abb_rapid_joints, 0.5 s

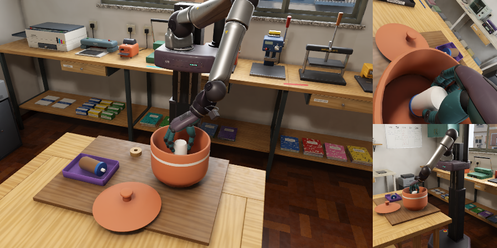R joints -59 67 -37 97 -4 31 108, 509 139 142, 1 0 -100, 44 -90 0, 42, tips 16 18 124, 21 74 125, 4 76 125, -13 69 122, -27 71 109. Torso joints 926. Base. Camera 1334 357 717, -85 -21 -49, -26 97 4
MoveAbsJ [-59.0,66.5,-37.1,96.6,-4.2,31.4,107.5], vmax, fine, tool0;
g_MoveTo 41.9;
Set_thumb [16.4,18.3,124.4];
Set_index [21.2,74.4,125.3];
Set_middle [4.2,76.0,125.4];
Set_ring [-12.6,69.1,121.9];
Set_little [-27.3,71.1,109.3];
Set_torso [926.2];
Set_base [0.0,0.0,0.0];

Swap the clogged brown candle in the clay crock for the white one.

MoveAbsJ [-43.7,74.8,-36.4,69.2,20.8,78.8,144.7], vmax, fine, tool0;
g_MoveTo 27.1;
Set_thumb [17.8,50.9,115.0];
Set_index [20.2,56.5,121.3];
Set_middle [4.7,65.0,122.4];
Set_ring [-12.6,68.9,121.9];
Set_little [-27.2,70.9,109.3];
Set_base [-0.1,-0.2,0.0];
